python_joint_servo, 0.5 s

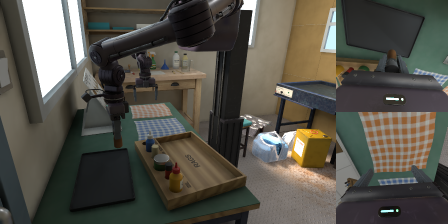R joints 18 70 -56 124 -69 -36 43, 270 -264 100, 0 0 -100, -100 5 0, 110. L joints 66 48 -87 93 -75 -17 140, 460 228 128, 1 0 -100, 13 -99 0, 29. Torso joints 931. Base. Camera 467 934 460, -25 -90 -35, -96 27 0
right.servo_j([0.319, 1.224, -0.976, 2.164, -1.206, -0.622, 0.751])
right.gripper.move(0.110)
left.servo_j([1.152, 0.835, -1.525, 1.630, -1.306, -0.301, 2.446])
left.gripper.move(0.029)
torso.move(0.931)
base.move(0.000, 0.000, 0.000)

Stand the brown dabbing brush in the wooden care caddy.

right.servo_j([0.321, 1.222, -0.975, 2.163, -1.209, -0.622, 0.753])
left.servo_j([1.237, 0.861, -1.686, 2.034, -1.328, -0.362, 2.839])
left.gripper.move(0.018)
